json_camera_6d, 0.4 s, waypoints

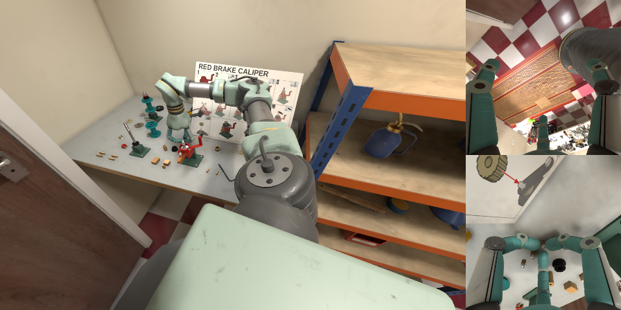R -209 -60 744, 0 70 72, -10 71 -70, 13, tips 0 -15 132, 12 7 131, -13 7 131. L -414 397 -23, -1 70 72, 37 -66 65, 142, tips 0 82 147, 71 -41 147, -71 -41 147. Base. Head -68 46. Camera 502, 0 -70 -72
{"right": {"position": [-0.209, -0.060, 0.744], "rotation": [0.995, 0.071, -0.067, -0.098, 0.712, -0.695], "gripper": 0.013, "thumb": [0.000, -0.015, 0.132], "index": [0.012, 0.007, 0.131], "middle": [-0.013, 0.007, 0.131]}, "left": {"position": [-0.414, 0.397, -0.023], "rotation": [-0.929, -0.270, 0.253, 0.370, -0.665, 0.649], "gripper": 0.142, "thumb": [0.000, 0.082, 0.147], "index": [0.071, -0.041, 0.147], "middle": [-0.071, -0.041, 0.147]}, "base": [0.000, 0.000, 0.000], "head": [-1.192, 0.800]}

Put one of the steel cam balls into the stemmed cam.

{"right": {"position": [-0.209, -0.057, 0.746], "rotation": [0.995, 0.071, -0.067, -0.098, 0.712, -0.695], "gripper": 0.010, "thumb": [0.000, -0.011, 0.133], "index": [0.010, 0.006, 0.133], "middle": [-0.010, 0.006, 0.133]}, "left": {"position": [-0.414, 0.397, -0.023], "rotation": [-0.929, -0.270, 0.254, 0.370, -0.665, 0.648], "gripper": 0.142, "thumb": [0.000, 0.082, 0.147], "index": [0.071, -0.041, 0.147], "middle": [-0.071, -0.041, 0.147]}, "base": [0.000, 0.000, 0.000], "head": [-1.190, 0.800]}
